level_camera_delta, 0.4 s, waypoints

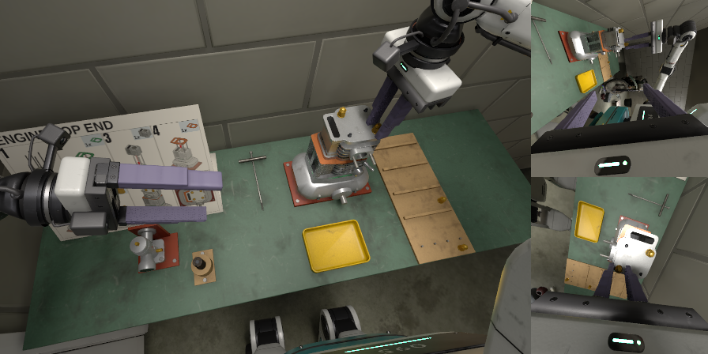R 230 432 328, 0 100 -1, -34 1 94, 26. L -85 373 146, 93 34 13, 34 -94 6, 110. Base. Camera 708, 1 90 44, 100 -1 0

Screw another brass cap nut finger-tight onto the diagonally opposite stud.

R500500500500402500500 L500500500 B500500500
